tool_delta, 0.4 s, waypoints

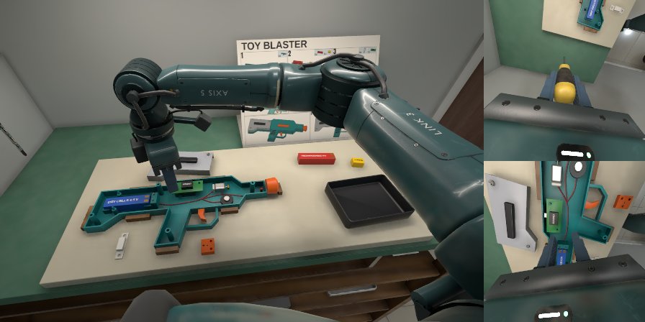R -149 361 327, 0 100 -1, 44 -1 -90, 30. L -443 158 353, 0 100 1, 12 0 -99, 29. Base. Head -19 43. Camera 458, 0 68 73, 100 0 0

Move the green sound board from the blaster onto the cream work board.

R533485510501501537500 L500500500500500500472 B500500500
